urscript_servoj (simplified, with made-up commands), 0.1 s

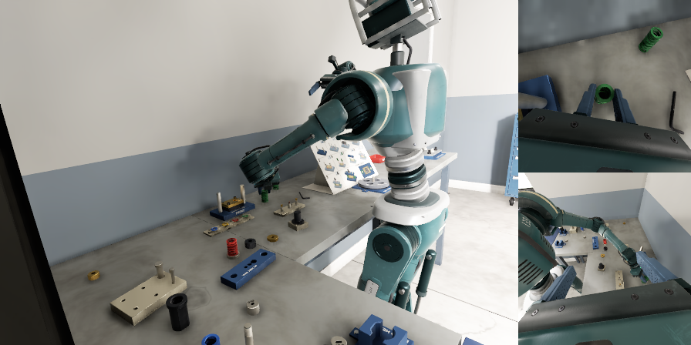R joints 56 36 -12 117 -65 91 -24, 359 -106 466, -5 90 -44, 99 11 11, 110. L joints 55 30 -79 85 -140 44 33, 581 61 53, 55 -35 -76, -53 -85 1, 31. Torso joints 498. Base. Camera -344 925 461, 72 -65 -24, -69 -72 -8
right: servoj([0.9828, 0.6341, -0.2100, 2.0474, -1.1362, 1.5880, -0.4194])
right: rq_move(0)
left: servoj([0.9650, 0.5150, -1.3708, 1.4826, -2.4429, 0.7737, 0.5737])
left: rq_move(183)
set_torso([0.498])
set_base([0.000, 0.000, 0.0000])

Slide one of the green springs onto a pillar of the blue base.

left: servoj([0.9744, 0.5221, -1.3653, 1.5016, -2.4364, 0.7899, 0.5753])
left: rq_move(255)
set_base([0.000, 0.000, -0.0001])
